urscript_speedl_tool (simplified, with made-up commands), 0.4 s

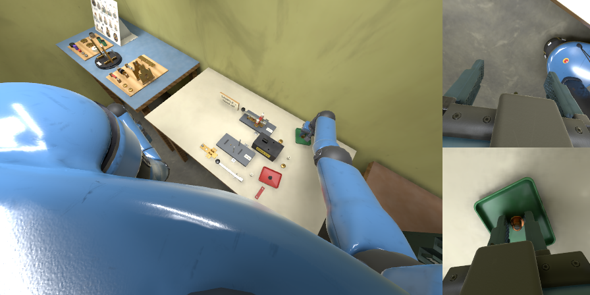R 514 794 464, 8 98 16, 89 0 -45, 27. L -451 732 412, 0 100 0, 93 0 -37, 94. Base. Camera 815, 0 90 43, 100 0 0

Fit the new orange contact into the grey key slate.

right: speedl(in_tool([0.000, 0.000, -0.001, 0.00, 0.00, 0.00]), a=5)
right: rq_move(255)
left: speedl(in_tool([0.000, 0.000, 0.000, 0.00, 0.00, 0.00]), a=5)
left: rq_move(0)
set_base([0.000, 0.000, 0.000])
